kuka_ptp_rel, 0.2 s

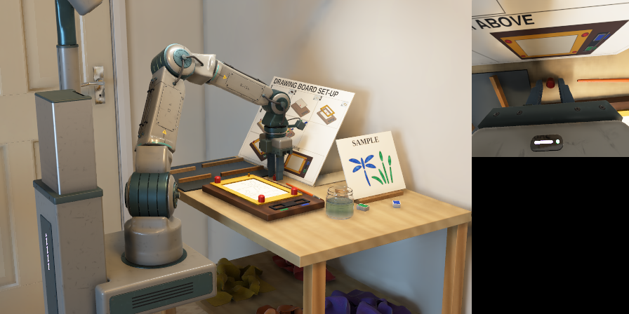R joints -56 38 -52 96 33 63 -7, 553 180 18, 0 0 -100, 1 -100 0, 31. Torso joints 358. Base. Camera -645 -1563 631, 50 83 -25, 85 -52 -1

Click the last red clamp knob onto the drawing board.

GRIP(0.0)
